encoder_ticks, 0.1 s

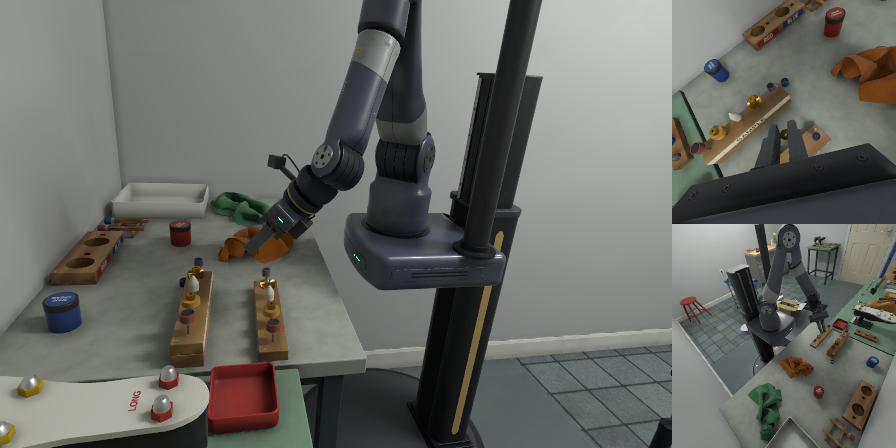R joints -46 31 120 -73 41 -44, 401 145 929, 58 -30 -76, -45 -89 0, 13. Torso joints 525. Base. Camera 430 864 1242, -23 -91 -35, -97 22 8
1524,2403,3416,1216,2516,1548,13,525,0,0,2048

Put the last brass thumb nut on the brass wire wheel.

1445,2407,3451,1216,2528,1616,9,525,0,0,2048
